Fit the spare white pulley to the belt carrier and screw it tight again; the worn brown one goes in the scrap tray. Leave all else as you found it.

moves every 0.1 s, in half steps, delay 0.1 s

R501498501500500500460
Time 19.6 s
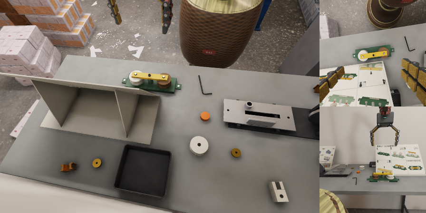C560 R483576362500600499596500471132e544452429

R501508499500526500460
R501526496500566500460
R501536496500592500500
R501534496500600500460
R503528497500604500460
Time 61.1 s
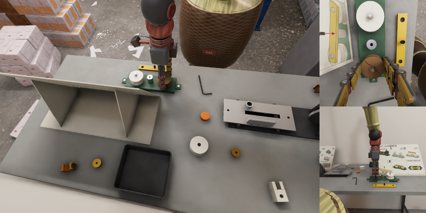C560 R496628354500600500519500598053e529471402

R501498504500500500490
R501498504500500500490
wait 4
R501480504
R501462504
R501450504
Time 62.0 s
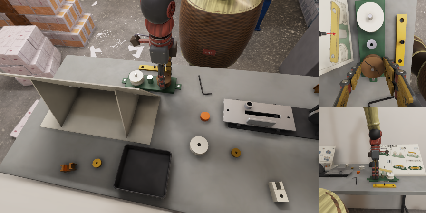C560 R496626354500600500519500598053e530470402

R504448501500502500500
R514446488500506500500
R529446473500516500500
R553464446501542499500
R573488423501570499500
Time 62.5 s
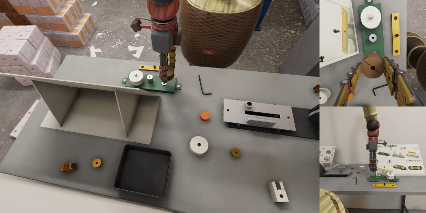C560 R500612350499600500528501596053e536463408

R572500409500590500500
R561502403499600501500
R540500402497604500500
R521498401497604500500
R503496397497604500500
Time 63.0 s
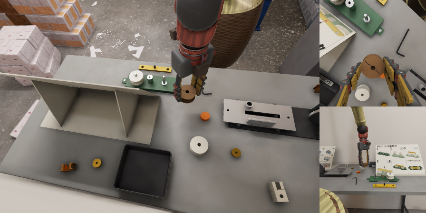C560 R516613325499600501591500541053e542468395

R491498394497604500500
R481498387497602500500
R473498384497598500500
R463496383497578500500
R450496388497556500500
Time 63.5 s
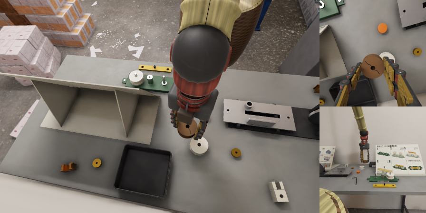C560 R512613295500600501588500452053e539480378

R427496406497530500500
R404498429
R392498459
R395500482
R421510495497500503500
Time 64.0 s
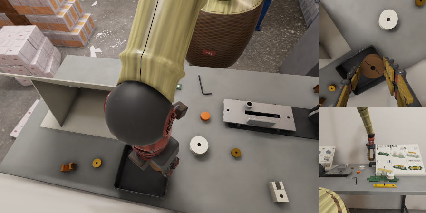C560 R490613275501600501577500436053e528497364

R449518498
R477516500
R493504502
hold
hold
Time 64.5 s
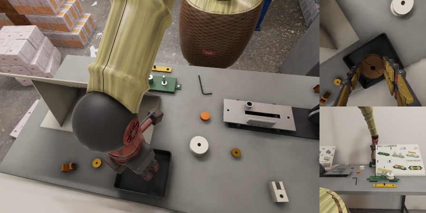C560 R480617274500600500577500437053e522503362

hold
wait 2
R500496503
hold
hold
R501508499
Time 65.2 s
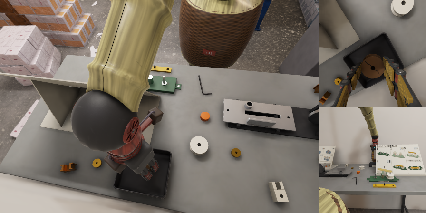C560 R480617275500600500577500437053e522503362

R503522497
R503536497500498500500
R501540499
R503540503
R501536504
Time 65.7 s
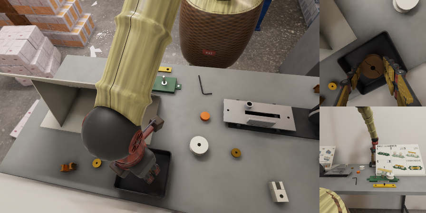C560 R480625274500600500578500437053e521508360

R501528504
R500520503
hold
R500500503500500500515
hold
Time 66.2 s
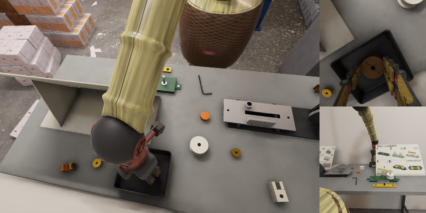C560 R480631274500600500578500437053e520512359

hold
R501496501
hold
hold
hold
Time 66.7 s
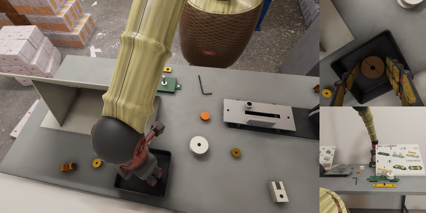C560 R480631274500600500578500437068e520512359

hold
R500470503
R503440503500496500508
R517414503500482500500
R543416508500462500500
R579442510500442500500
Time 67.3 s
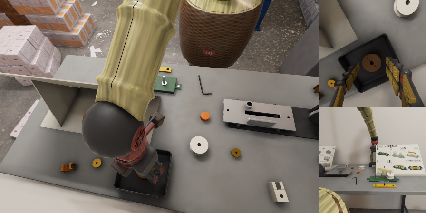C560 R481621274500600500581500442068e522506361

R609476520501428499500
R618496539501420499500
R611496558501422499500
R594498572501434499500
R577504573500450497500
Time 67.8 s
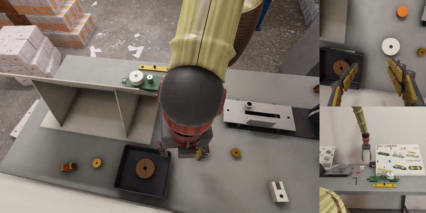C560 R508614281499600500600501502076e536490368

R552518556500470497500
R529530534
R512524514501498499500
R501508504
hold
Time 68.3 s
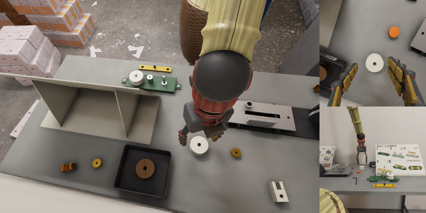C560 R521620292500600500596500527076e542484373

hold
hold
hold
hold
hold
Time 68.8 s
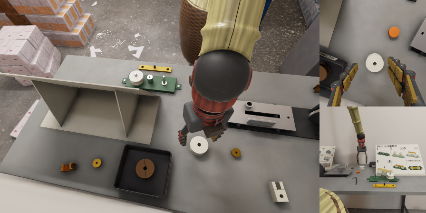C560 R521619292500600500596500527076e542484373

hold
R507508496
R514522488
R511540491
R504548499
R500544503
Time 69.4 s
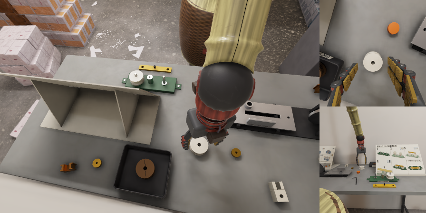C560 R523624290500600500596500527076e543488370

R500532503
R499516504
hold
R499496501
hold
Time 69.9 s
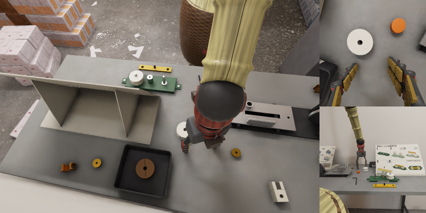C560 R523633290500600500596500527076e542492367

hold
R499474501
R497452506
R488446519
R475460537
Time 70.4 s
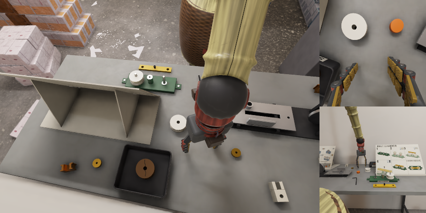C560 R523628290500600500596500527076e543489369

R462478547
R457492553
R457498559
R458496557
R464496549
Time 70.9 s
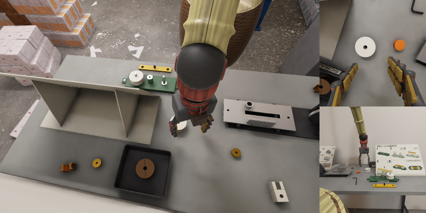C560 R514623302500600500596500527076e539482377

R471498539
R483498523
hold
R499496501
hold
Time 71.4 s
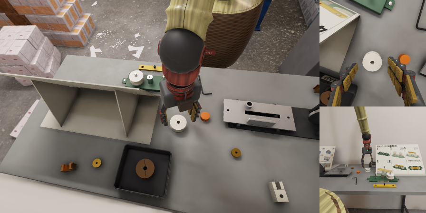C560 R508623310500600500596500527076e536480381

R500498503
R500508503
R500518503
R499528501
R499532501
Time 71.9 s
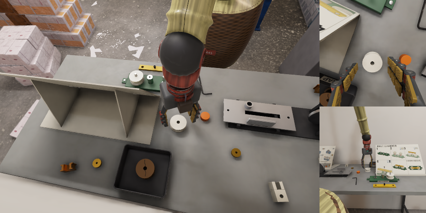C560 R508625310500600500596500527076e535481380

R500530503
R500520503
R500510503
R500500503
hold
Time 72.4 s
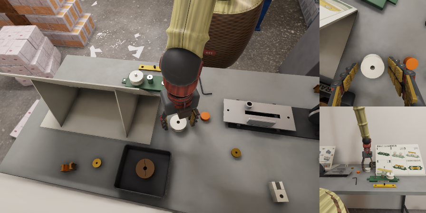C560 R507632310500600500596500527076e534485377

hold
R499498501500500500460
R499498501500500500460
R500496503500500500460
hold
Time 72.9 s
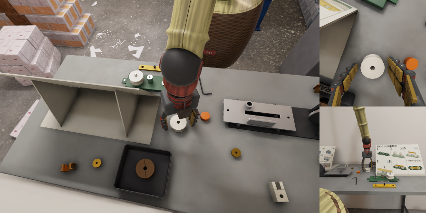C560 R507633310500600500596500527076e534485377

R500496503500500500460
R499498501500500500460
R499498501500500500460
R500498503500500500490
R500498503500500500490
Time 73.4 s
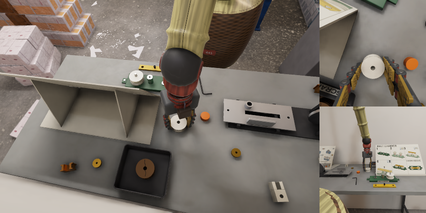C560 R507632310500600500596500527053e534485377

R500498503500500500490
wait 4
R500472503
R500444503500498500500
R504414510500482500500
R512408528500464500500
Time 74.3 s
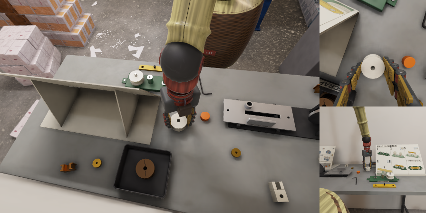C560 R507627310500600500596500527053e535482379

R528430560500444500500
R538460593501430499500
R524484613501420499500
R494492615501418499500
R456498608501422499500
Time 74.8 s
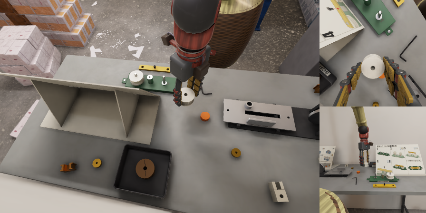C560 R514613328499600499569501572053e542468397

R431498594501430499500
R426500579503448500500
R433504563503468500500
R454512542501486501500
R475520523
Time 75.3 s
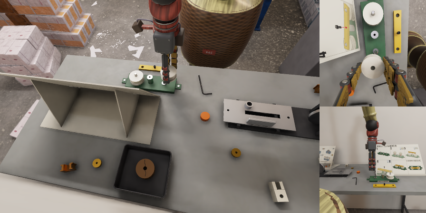C560 R499613351501600499521500598053e536464409

R490516510
hold
hold
R501496501500500500500
hold
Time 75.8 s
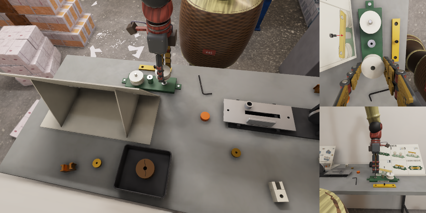C560 R496617354500600500520500598053e534465408

R503498500
R503502500
R503506500
R501508501
R503508503
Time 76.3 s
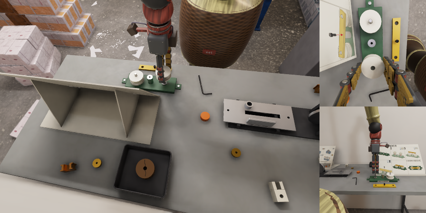C560 R496618354500600500520500598053e533466407

R503508503
R501508501
R500508503
R500508503
R501506501
